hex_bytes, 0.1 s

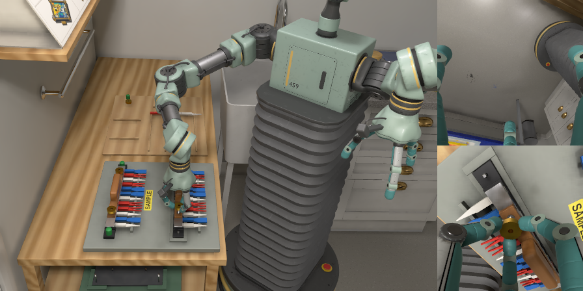R -55 932 1011, 1 100 1, -53 0 85, 23, tips 0 -19 146, 18 10 146, -16 9 146. L 391 558 754, 0 100 0, -81 0 59, 142, tips 0 82 147, 71 -41 147, -71 -41 147. Base. Camera 1818, 4 57 82, 100 -7 0

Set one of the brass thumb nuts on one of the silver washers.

7FE80480F800800800F23800800800800800800800800800800800800800800800000800800800800800800800800800800800800
